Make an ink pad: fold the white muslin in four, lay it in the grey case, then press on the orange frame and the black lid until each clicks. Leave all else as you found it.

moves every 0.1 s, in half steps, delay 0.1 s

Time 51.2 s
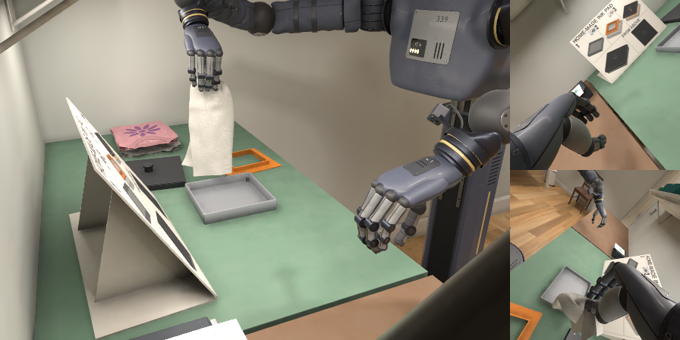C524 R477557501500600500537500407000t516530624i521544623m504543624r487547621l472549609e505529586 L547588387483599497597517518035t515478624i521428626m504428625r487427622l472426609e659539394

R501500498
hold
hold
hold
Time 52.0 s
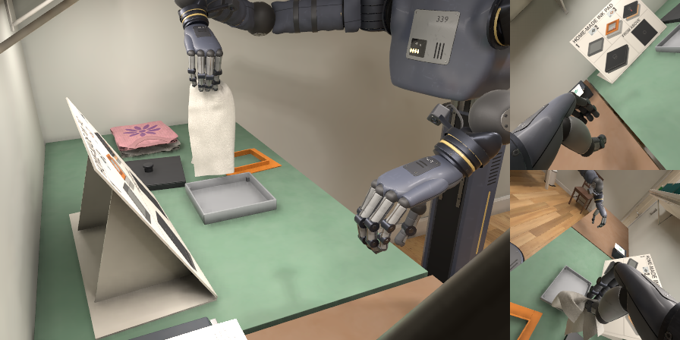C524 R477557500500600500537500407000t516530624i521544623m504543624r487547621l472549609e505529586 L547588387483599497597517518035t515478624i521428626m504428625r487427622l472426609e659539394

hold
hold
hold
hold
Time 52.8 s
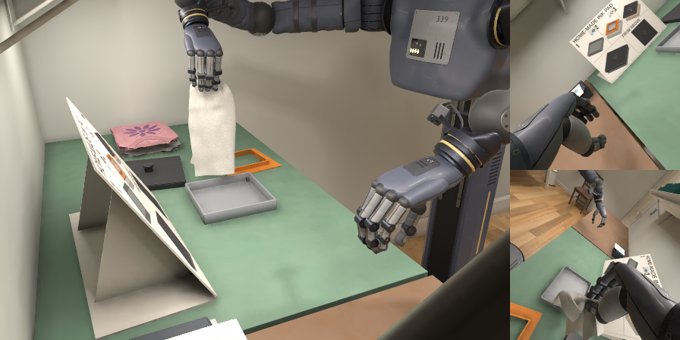C524 R477557500500600500537500407000t516530624i521544623m504543624r487547621l472549609e505529586 L547588387483599497597517518035t515478624i521428626m504428625r487427622l472426609e659539394

hold
hold
hold
hold
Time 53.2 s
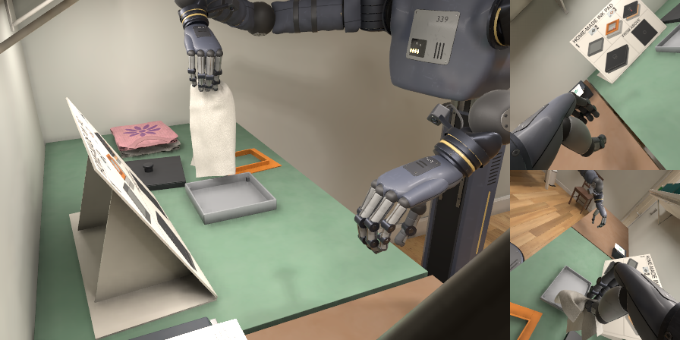C524 R477557500500600500537500407000t516530624i521544623m504543624r487547621l472549609e505529586 L547588387483599497597517518035t515478624i521428626m504428625r487427622l472426609e659539394

hold
hold
hold
hold
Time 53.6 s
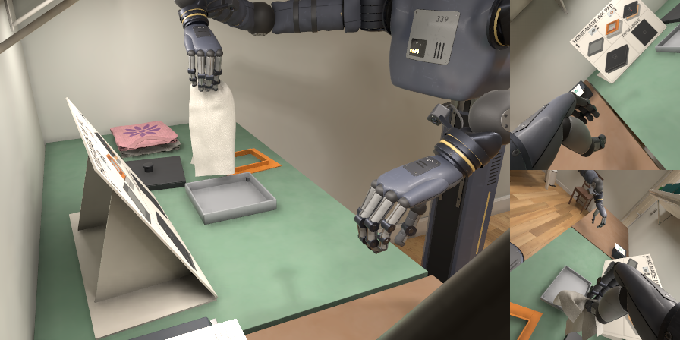C524 R477557500500600500537500407000t516530624i521544623m504543624r487547621l472549609e505529586 L547588387483599497597517518035t515478624i521428626m504428625r487427622l472426609e659539394

hold
hold
hold
hold
hold
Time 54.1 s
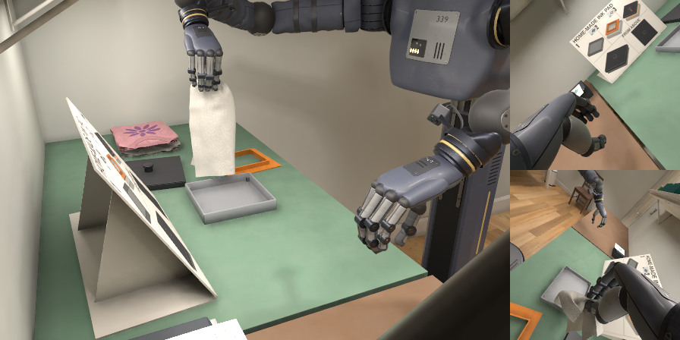C524 R477557500500600500537500407000t516530624i521544623m504543624r487547621l472549609e505529586 L547588387483599497597517518035t515478624i521428626m504428625r487427622l472426609e659539394

hold
hold
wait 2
R503510499
R508522496
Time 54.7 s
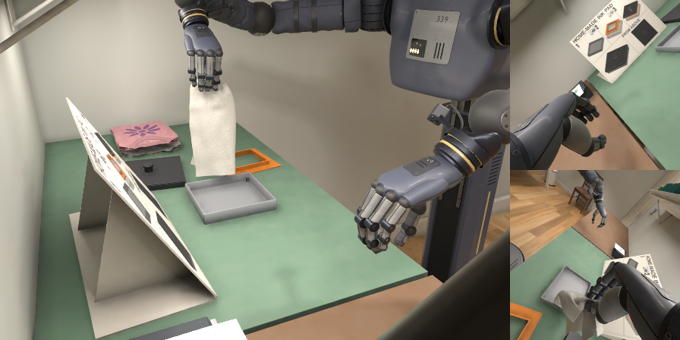C524 R477557500500600500537500407000t516530624i521544623m504543624r487547621l472549609e505529586 L547588387483599497597517518035t515478624i521428626m504428625r487427622l472426609e659539394

R512540487
R517550478
R520550462
R521544452
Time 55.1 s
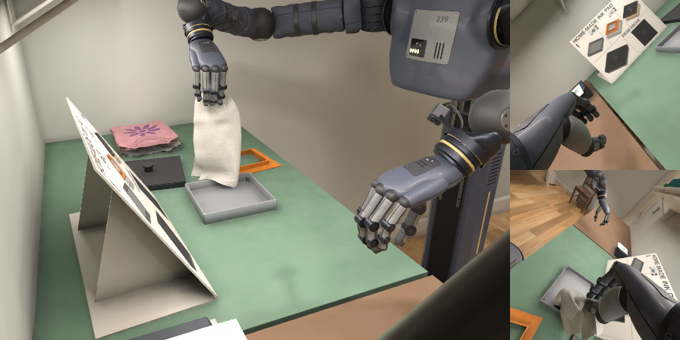C524 R480566497500600500537500407000t516530624i521544623m504543624r487547621l472549609e506532586 L547588387483599497597517518035t515478624i521428626m504428625r487427622l472426609e659539394

R521542446e496512465
R521538446
R519536445
R519538445
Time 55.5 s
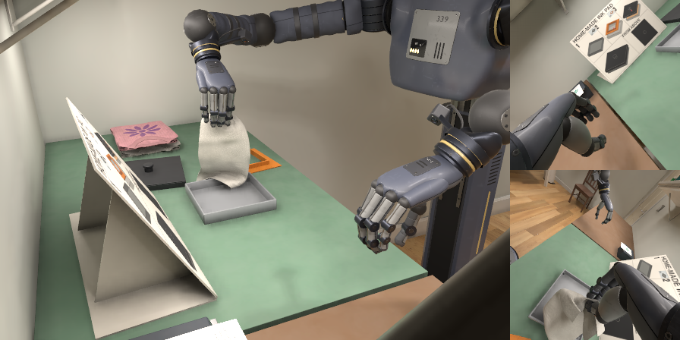C524 R485575485500600500537500407000t516530624i521544623m504543624r487547621l472549609e505536579 L547588387483599497597517518035t515478624i521428626m504428625r487427622l472426609e659539394

R519538445
R521538446
R521538446
R521538446
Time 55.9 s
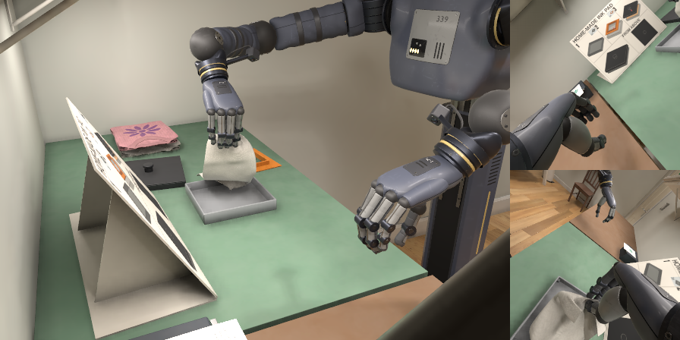C524 R489584473500600500537500407000t516530624i521544623m504543624r487547621l472549609e505540569 L547588387483599497597517518035t515478624i521428626m504428625r487427622l472426609e659539394

R518536447e505510456
R517534451
R514526462
R510518476
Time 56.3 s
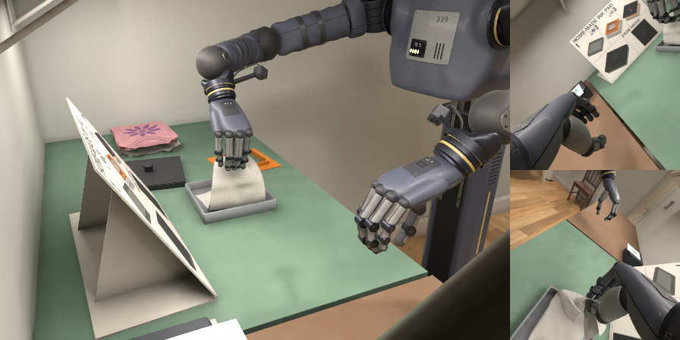C524 R493591462500600500537500407000t516530624i521544623m504543624r487547621l472549609e507543559 L547589387483599497597517518035t515478624i521428626m504428625r487427622l472426609e659540394

R505508489
hold
hold
hold
hold
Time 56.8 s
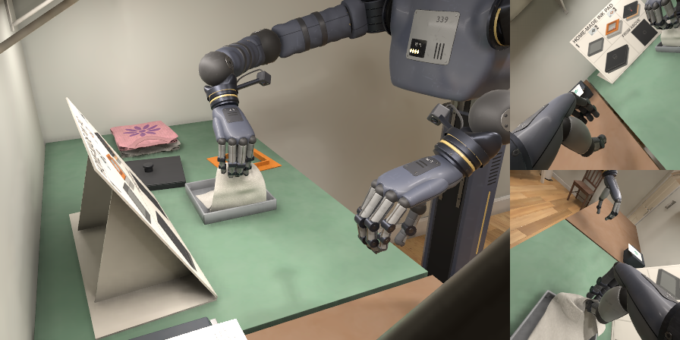C524 R494593460500600500537500407000t516530624i521544623m504543624r487547621l472549609e508544556 L547588387483599497597517518035t515478624i521428626m504428625r487427622l472426609e659540394

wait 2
R495502511
R491506522
R484510539
R478516552
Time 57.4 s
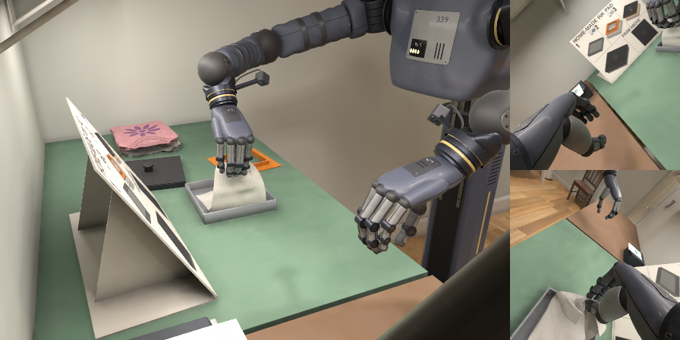C524 R493594462500600500537500407000t516530624i521544623m504543624r487547621l472549609e507545558 L548588387483599497597517518035t515478624i521428626m504428625r487427622l472426609e659540394

R476528557
R478538558
R478542556e502512540
R477546554
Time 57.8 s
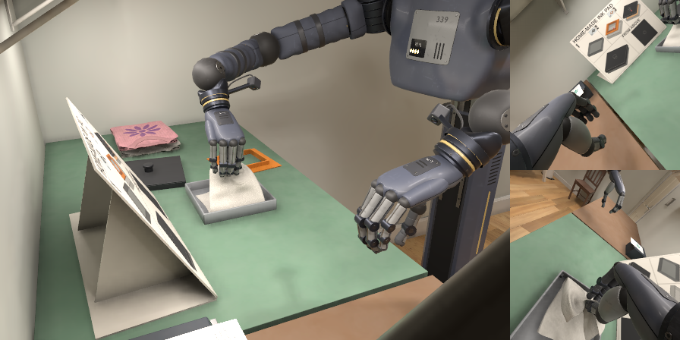C524 R488599474500600500537500407000t516530624i521544623m504543624r487547621l472549609e507548568 L547588387483599497597517518035t515478624i521428626m504428625r487427622l472426609e659540394

R479544546
R487542536
R492538520
R496534507502500501500
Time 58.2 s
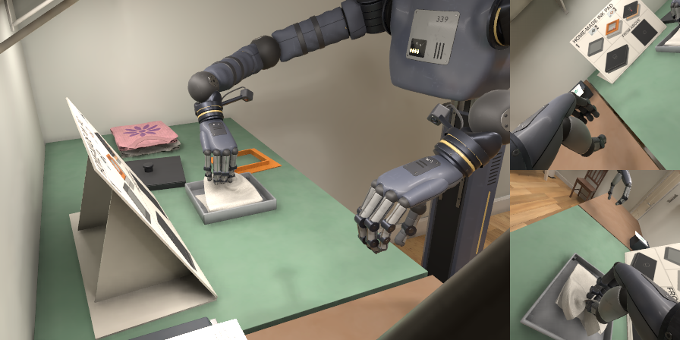C524 R484609484500600500537500407000t516530624i521544623m504543624r487547621l472549609e509551574 L547588387483599497597517518035t515478624i521428626m504428625r487427622l472426609e659539394

R500528500
R501522498t501515495m501499499
R499514502t501509497i499502500m500507501r499507502l498507502
Rt500496500i501521504m499521503r499518502l498518502
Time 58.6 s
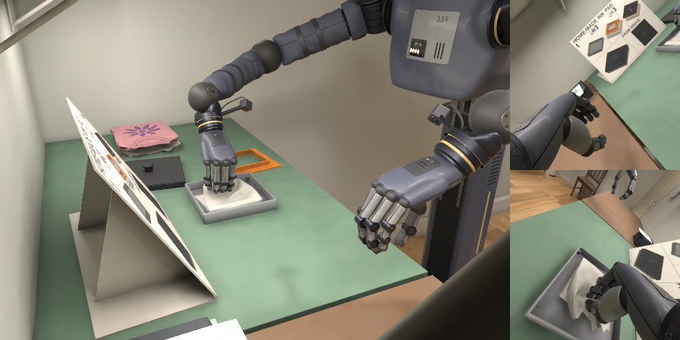C524 R483615484500600500537500407000t516530624i521544623m504543624r487547621l472549609e509554573 L548588387483599497597517518035t515478624i521428626m504428625r487427622l472426609e659539394

Rt500487501i501527503m500532503r500527501l500524500
R499500502t499484502i500528501m500522500r500519499l502522498
R499500504i499520498m501518498r501509498
Ri499513497m501511498r501506499l501506499
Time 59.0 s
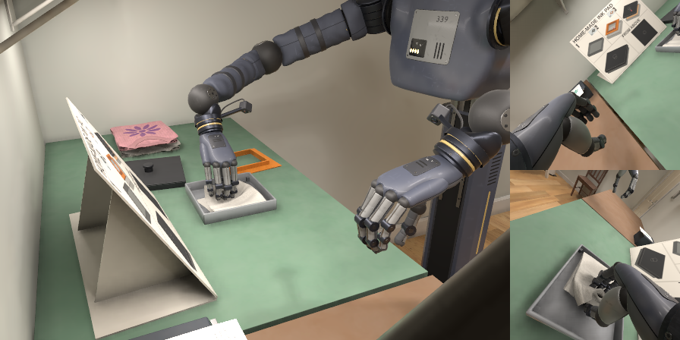C524 R483616485500600500537500407034t515521624i522570626m504571626r487572623l471573610e510554573 L548588387483599497597517518035t515478624i521428626m504428625r487427622l472426609e659539394

R499500502m500504500
R499500502i500499501m500498501r500503500
R499500504i500496502
R499500504i500495501
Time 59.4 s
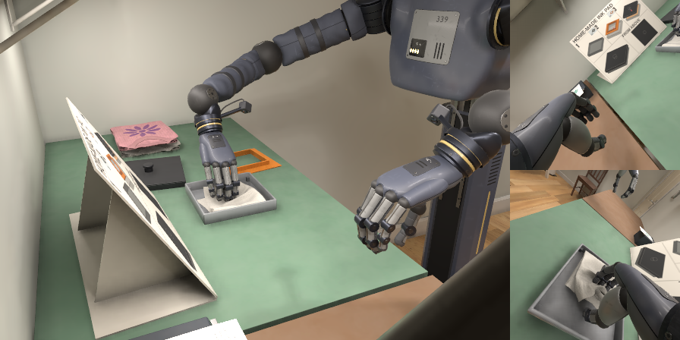C524 R483616485500600500537500407049t515517624i521582624m504579625r488577622l472579609e510554574 L547588387483599497597517518035t515478624i521428626m504428625r487427622l472426609e659539394

R499500504m500499500
hold
R499500502
R499500502
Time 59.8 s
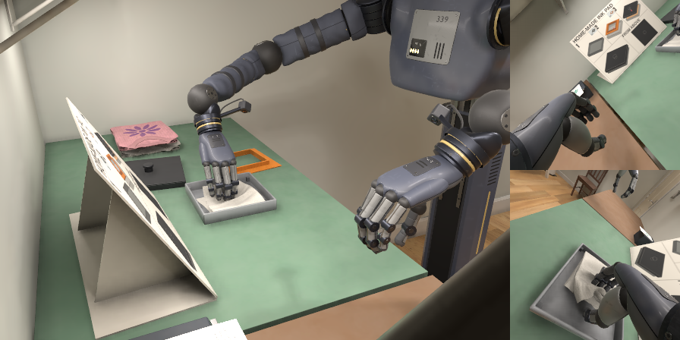C524 R483616486500600500537500407045t515516625i521577625m504577625r487577622l472579609e510554574 L547588387483599497597517518035t515478624i521428626m504428625r487427622l472426609e659539394

R499500504m499499500
R499498504
R499488502
R501474498
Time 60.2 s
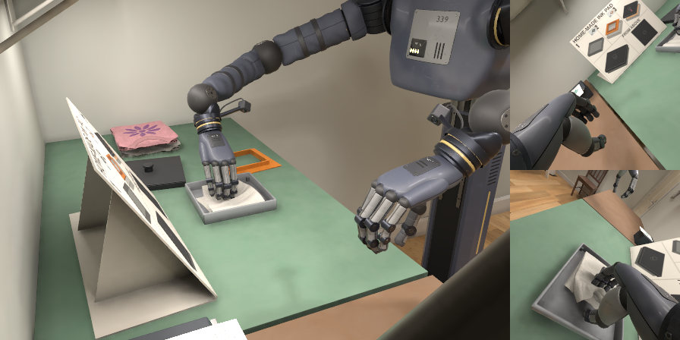C524 R483615487500600500537500407045t515516625i521577625m503576625r487577622l472579609e510554575 L547588387483599497597517518035t515478624i521428626m504428625r487427622l472426609e659539394

R500456487m501500500
R498444472
R496444453e489472461
R497452441e491472447
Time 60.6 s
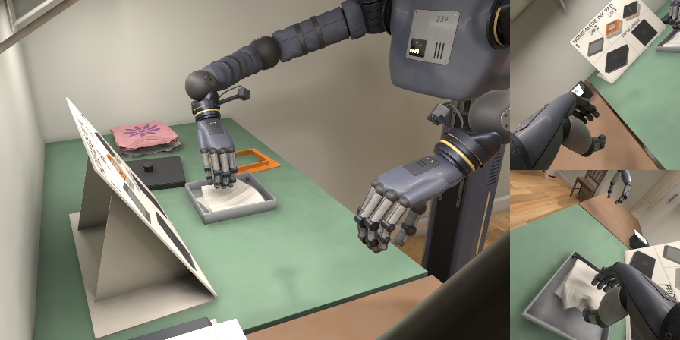C524 R482606483500600500537500407045t515516625i521577625m504576625r487577622l472579609e508551573 L547588387483599497597517518035t515478624i521428626m504428625r487427622l472426609e659539394

R499466449
R499480468
R497492489
R499498497
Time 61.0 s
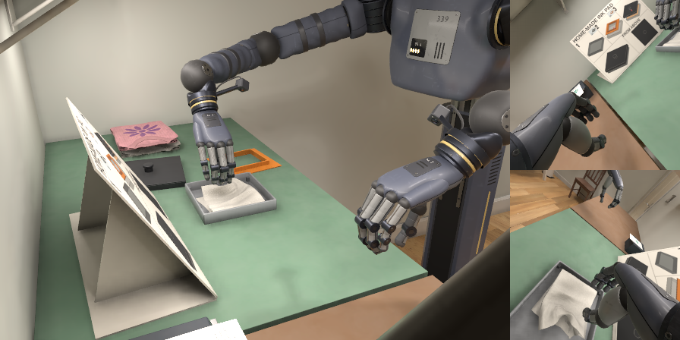C524 R482599473500600501537501407045t515516625i521577625m504576625r487577622l472579609e507547564 L548589387483599497597517518035t515478624i521428626m504428625r487427622l472426609e659539394

hold
hold
R504512501
R509526505
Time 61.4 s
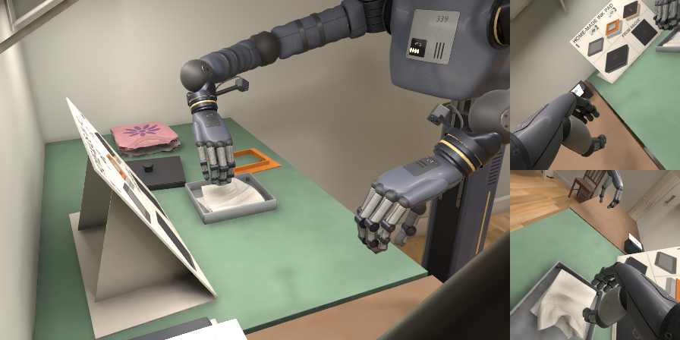C524 R482599473500600500537500407045t515516625i521577625m504576625r487577622l472579609e507546563 L547588387483599497597517518035t515478624i521428626m504428625r487427622l472426609e659539394

R514544509
R516556509
R514554509
R511544505
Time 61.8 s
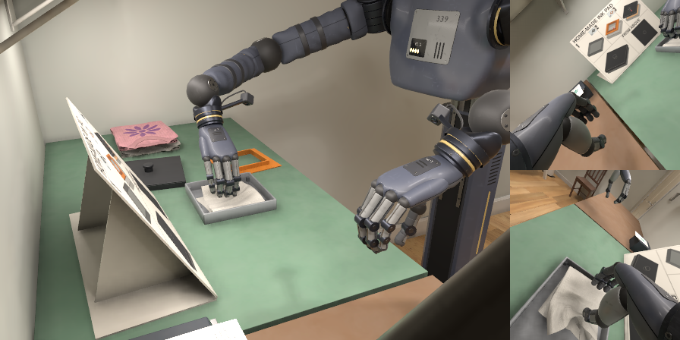C524 R484608475500600500537500407045t515516625i521577625m504576625r487577622l472579609e509551565 L547588387483599497597517518035t515478624i521428626m504428625r487427622l472426609e659539394

R506532502
R501524503
R498514508
R496504513m500501500
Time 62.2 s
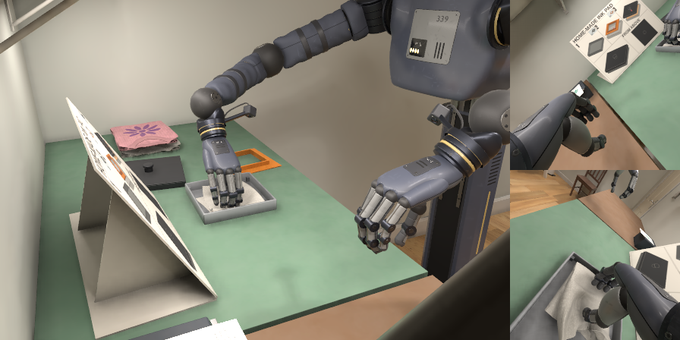C524 R486616475500600500537500407044t515517624i521577625m504576625r487577622l472579609e510555565 L548588387483599497597517518035t515478624i521428626m504428625r487427622l472426609e659539394

R493504521e497496516
R491504522e497496518
R491504522e499498516
R494504519e500500515
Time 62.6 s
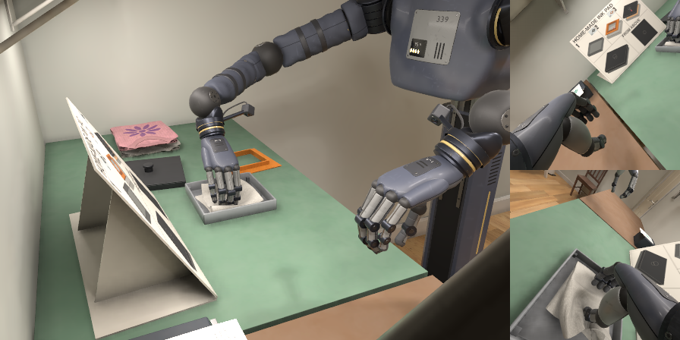C524 R484616479499600500537500407043t515518624i521577625m504577625r487577622l472579609e510554568 L548589387483599497597517518035t515478624i521428626m504428625r487427622l472426609e659539394

R496504511t501497500
R498502506
R499494504m499499500
R499480502
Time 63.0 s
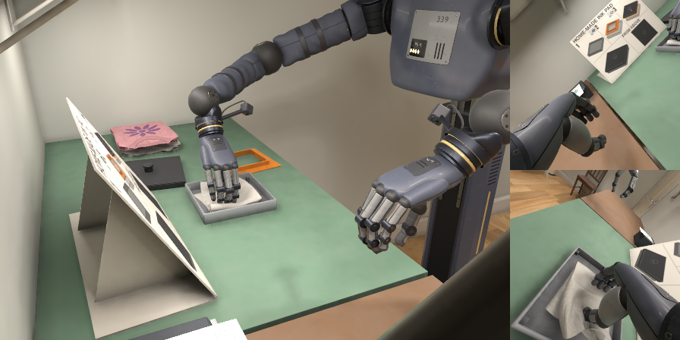C524 R484616481500600500537501407044t515517624i521577625m504577625r487577622l472579609e509554570 L548588387483599497597517518035t515478624i521428626m504428625r487427622l472426609e659540394

R497462495t500498500
R496448486t499500500
R496444474m501500500
R494444465t500501500
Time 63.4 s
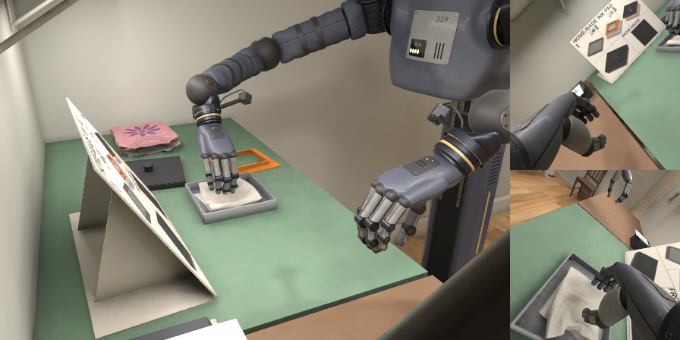C524 R483607479500600500537500407046t515516624i521577625m503576625r487577622l472579609e508551570 L547588387483599497597517518035t515478624i521428626m504428625r487427622l472426609e659540394

R493458469
R494474479
R499488491
hold
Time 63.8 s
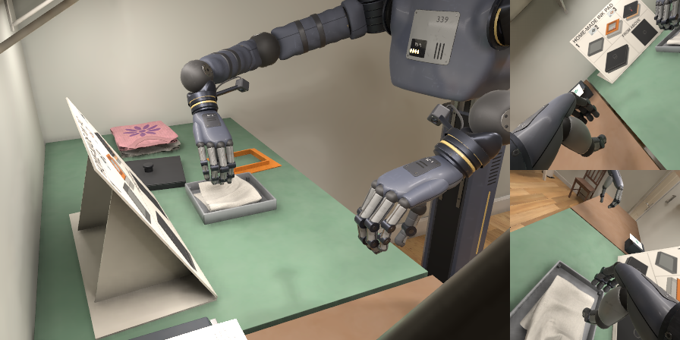C524 R482599473500600501537501407045t515516624i521577625m504576625r487577622l472579609e507547564 L547588387483599497597517518035t515478624i521428626m504428625r487427622l472426609e659539394

hold
hold
R502508507
R505518516
R512532529e501508532
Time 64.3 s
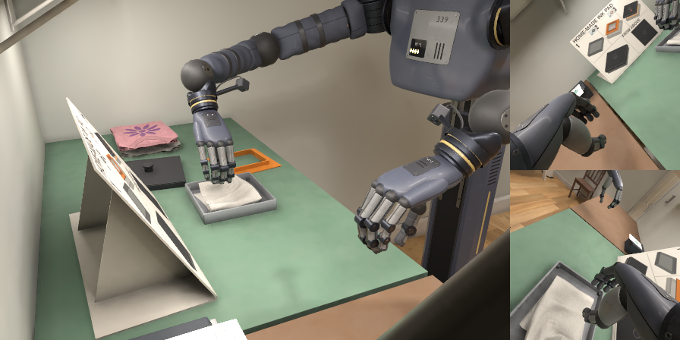C524 R482600474500600500537500407045t515516624i521577625m504576625r487577622l472579609e507547564 L547588387483599497597517518035t515478624i521428626m504428625r487427622l472426609e659539394

R516540536
R516544536
R515542534
R510536522
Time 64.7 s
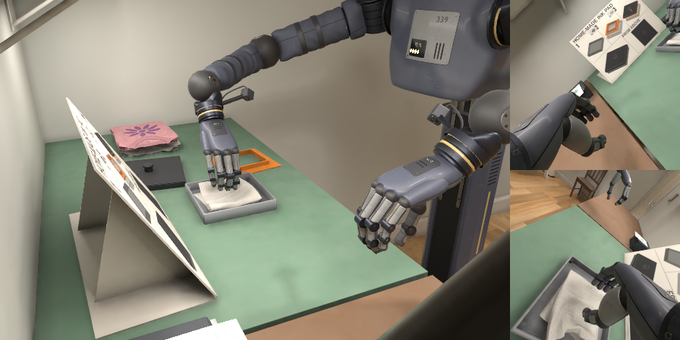C524 R485608481500600500537500407045t515516624i521577625m504576625r487577622l472579609e508550572 L547588387483599497597517518035t515478624i521428626m504428625r487427622l472426609e659540394

R505530510
R503526503
R502520501
R502512494
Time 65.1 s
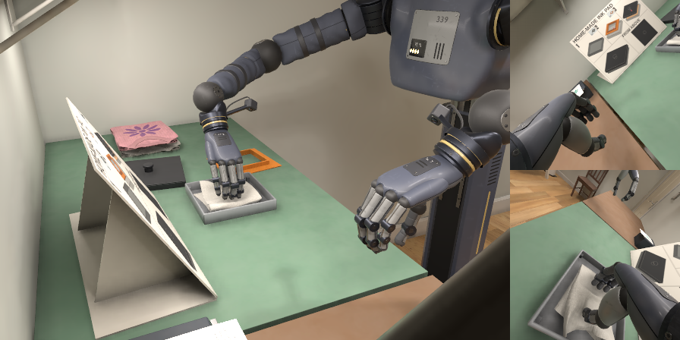C524 R486615484500600500537500407045t515516624i521577625m504576625r487577622l472579609e509554575 L547588387483599497597517518035t515478624i521428626m504428625r487427622l472426609e659540394

R504504487t500501500
R505504485
R505504485
Rt499503500
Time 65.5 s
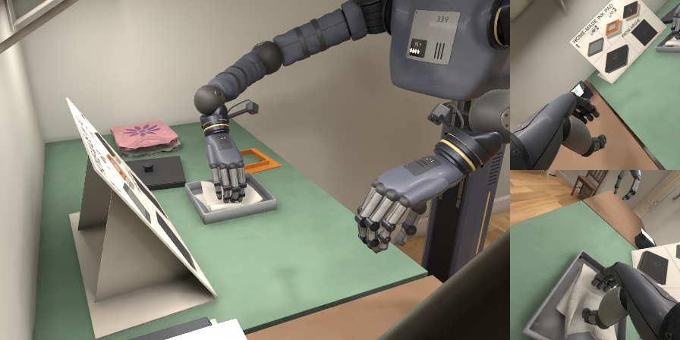C524 R487616482500600501537501407046t515515624i521577625m504576625r487577622l472579609e510554572 L548588387483599497597517518035t515478624i521428626m504428625r487427622l472426609e659540394

hold
R500496500
R500486500
R500470500
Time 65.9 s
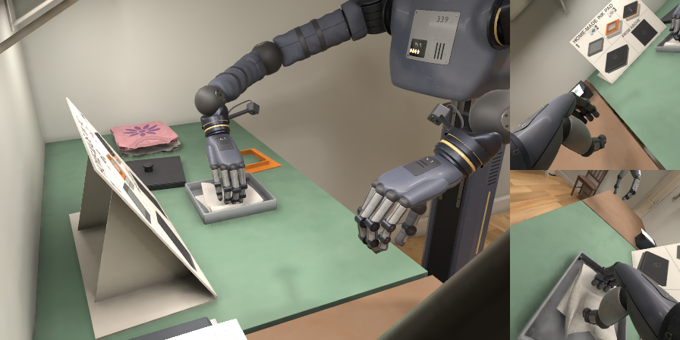C524 R488615481500600501537501407045t514517624i521577625m504576625r487577622l472579609e510554572 L548588387483599497597517518035t515478624i521428626m504428625r487427622l472426609e659540394

R499454502t501501500
R498446508t501499500
R496448511e491472516
R497460510t500499500
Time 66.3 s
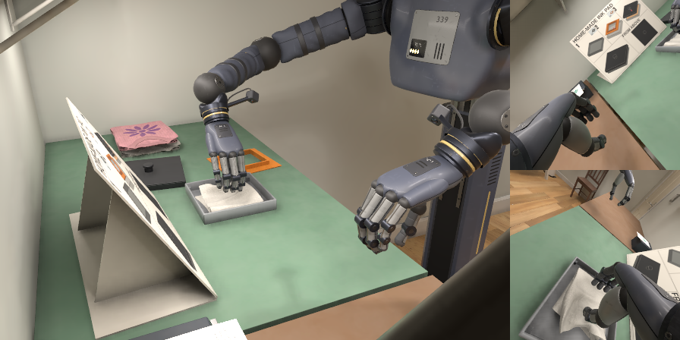C524 R487607481500600500537501407043t515518624i521577625m504576625r487577622l472579609e508551574 L548588387483599497597517518035t515478624i521428626m504428625r487427622l472426609e659540394

R498476508
R499488504 L500500500
hold
hold
